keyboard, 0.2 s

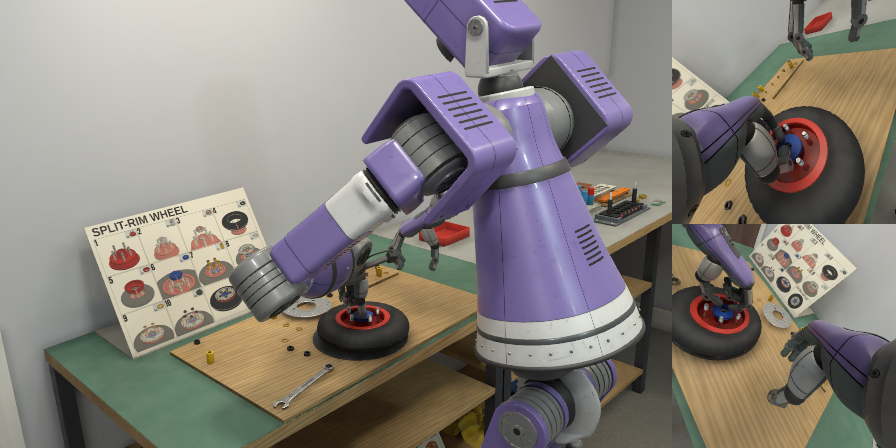R 157 587 1476, 0 100 0, -96 0 28, 59, tips 15 10 124, 21 84 125, 4 84 125, -13 84 121. L 23 644 1350, 11 99 2, 16 0 -99, 2, tips 17 -34 107, 18 -59 108, 6 -44 75, -10 -40 66. Base. Camera 709, -1 31 95, 100 5 0

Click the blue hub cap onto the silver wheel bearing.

R> x1 L> d1 w1 l2 x1
